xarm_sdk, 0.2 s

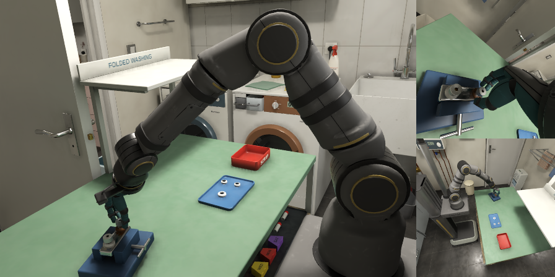R 534 101 83, -2 1 -100, 94 -35 -2, 27, tips 13 20 105, 20 59 106, 5 59 105. Base. Camera 35 534 512, 48 -80 -36, -87 -49 -6
arm.set_servo_cartesian([533.8, 101.1, 83.5, -178.8, -0.2, 69.4])
arm.set_gripper_position(285)
arm.move_thumb(12.8, 19.7, 104.5)
arm.move_index(20.3, 59.3, 105.6)
arm.move_middle(5.1, 59.3, 105.2)
base.move(0.0, 0.0, 0.0)

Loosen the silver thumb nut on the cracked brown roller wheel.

arm.set_servo_cartesian([535.3, 101.5, 85.8, -180.1, 0.1, 31.4])
arm.set_gripper_position(283)
arm.move_thumb(13.4, 18.9, 104.5)
arm.move_middle(5.0, 59.1, 105.1)
base.move(0.0, 0.1, 0.0)
